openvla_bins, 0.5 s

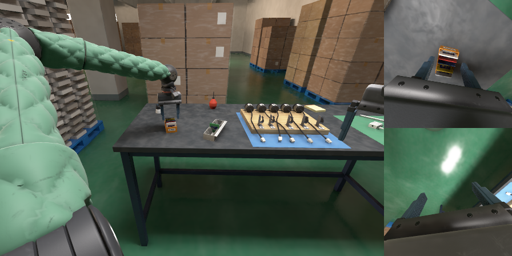R 404 37 386, 0 89 45, -68 -33 65, 110. L -109 -57 899, 0 89 45, -97 11 -20, 64. Camera 438, 0 -89 -45

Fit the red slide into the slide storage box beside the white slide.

128 128 128 128 128 128 255 127 85 87 128 128 128 184
